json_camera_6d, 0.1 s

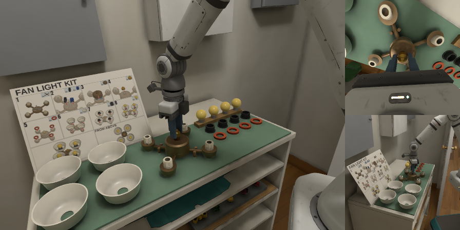R 13 57 664, 8 90 43, 51 -41 76, 29. Base. Camera 429, -7 -90 -43
{"arm": {"position": [0.013, 0.057, 0.664], "rotation": [-0.855, -0.164, 0.492, 0.513, -0.407, 0.756], "gripper": 0.029}, "base": [0.000, 0.000, 0.000]}

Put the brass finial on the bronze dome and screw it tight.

{"arm": {"position": [0.013, 0.057, 0.664], "rotation": [-0.856, -0.164, 0.491, 0.512, -0.407, 0.756], "gripper": 0.040}, "base": [0.000, 0.000, 0.000]}
